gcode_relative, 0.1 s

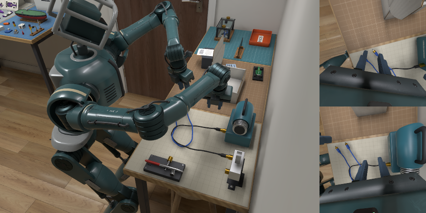R 539 -24 988, 2 35 -94, 99 -15 -3, 30. L 413 106 969, 18 20 -96, 75 -66 1, 30. Base. Camera 453 -866 1684, -12 76 -64, 99 13 -4

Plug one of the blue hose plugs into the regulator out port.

M100 (base) -5.0 -6.2 0.6
